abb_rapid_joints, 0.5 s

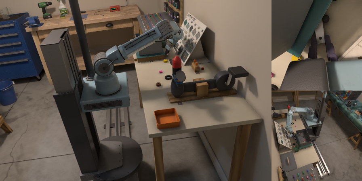R joints -7 68 55 77 -43 64 -98, 510 415 850, -33 36 -87, 73 68 0, 18. Torso joints 499. Base. Camera 214 -1201 1539, 1 85 -52, 99 -8 -11
MoveAbsJ [-6.6,68.3,55.4,77.2,-43.4,64.5,-97.7], vmax, fine, tool0;
g_MoveTo 18.4;
Set_torso [499.2];
Set_base [0.0,0.0,0.0];

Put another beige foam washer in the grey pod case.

MoveAbsJ [-8.2,66.4,53.4,80.6,-40.8,51.2,-75.6], vmax, fine, tool0;
g_MoveTo 0.0;
Set_base [0.0,0.1,0.0];
